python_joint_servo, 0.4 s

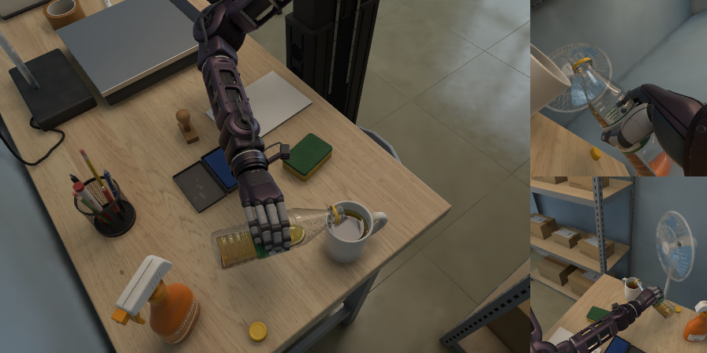R joints -39 47 40 96 -55 0 105, 386 -578 1010, 69 -34 -64, 64 -13 76, 48, tips 16 12 104, 17 74 106, 3 71 105, -10 70 102, -23 69 91. Torso joints 737. Camera 614 -729 1601, -47 29 -83, 59 80 -6
arm.servo_j([-0.681, 0.827, 0.703, 1.684, -0.953, 0.007, 1.829])
arm.gripper.move(0.048)
arm.move_thumb(0.016, 0.012, 0.104)
arm.move_index(0.017, 0.074, 0.106)
arm.move_middle(0.003, 0.071, 0.105)
arm.move_ring(-0.010, 0.070, 0.102)
arm.move_little(-0.023, 0.069, 0.091)
torso.move(0.737)

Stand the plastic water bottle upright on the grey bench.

arm.servo_j([-0.673, 0.803, 0.745, 1.665, -0.822, 0.049, 1.938])
arm.gripper.move(0.033)
arm.move_thumb(0.017, 0.057, 0.085)
arm.move_index(0.017, 0.055, 0.105)
arm.move_middle(0.004, 0.053, 0.101)
arm.move_ring(-0.010, 0.065, 0.101)
arm.move_little(-0.023, 0.067, 0.092)
